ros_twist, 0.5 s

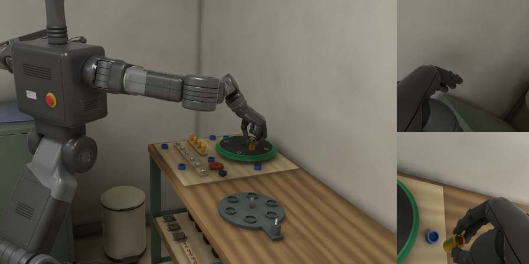R 356 -556 127, 0 0 -100, 42 -91 0, 13, tips 15 32 124, 24 62 126, 6 58 125, -10 43 56, -22 42 51. L 399 427 225, 0 0 -100, -85 -53 0, 96, tips 15 12 123, 21 -106 124, 4 -106 125, -13 -107 122, -28 -104 102. Base. Camera -909 -1147 668, 79 51 -35, 55 -83 3

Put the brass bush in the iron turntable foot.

right_twist: {linear: {x: -0.202, y: -0.108, z: -0.005}, angular: {x: -0.01, y: 0.00, z: -0.39}}
right_gripper: {position: 0.000}
right_thumb: {thumb_x: 0.000, thumb_y: 0.000, thumb_z: 0.000}
right_index: {index_x: 0.000, index_y: 0.000, index_z: 0.000}
right_middle: {middle_x: 0.000, middle_y: 0.000, middle_z: 0.000}
right_ring: {ring_x: 0.000, ring_y: 0.000, ring_z: 0.000}
right_little: {little_x: 0.000, little_y: 0.000, little_z: 0.000}
left_twist: {linear: {x: -0.002, y: 0.000, z: 0.001}, angular: {x: 0.00, y: 0.00, z: 0.00}}
left_gripper: {position: 0.096}
left_thumb: {thumb_x: 0.000, thumb_y: 0.000, thumb_z: 0.000}
left_index: {index_x: 0.000, index_y: 0.000, index_z: 0.000}
left_middle: {middle_x: 0.000, middle_y: 0.000, middle_z: 0.000}
left_ring: {ring_x: 0.000, ring_y: 0.000, ring_z: 0.000}
left_little: {little_x: 0.000, little_y: 0.000, little_z: 0.000}
cmd_vel: {linear: {x: 0.000, y: 0.000}, angular: {z: 0.000}}
